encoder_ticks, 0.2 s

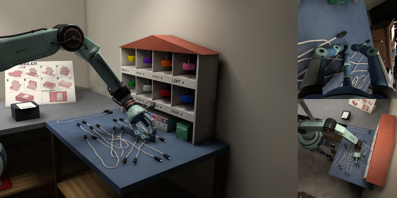R joints -5 62 73 113 -57 12, 624 -134 31, 15 -75 -64, -79 -49 38, 22, tips 0 -19 147, 17 10 146, -17 10 147. Torso joints 288. Base. Camera -17 -975 454, 58 78 -24, 80 -59 1
1991,2748,2873,3336,1402,2181,22,0,-19,147,17,10,146,-17,10,147,288,0,0,2048

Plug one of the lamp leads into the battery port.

1993,2763,2871,3320,1412,2199,23,0,-20,147,17,9,147,-17,10,147,288,0,0,2048
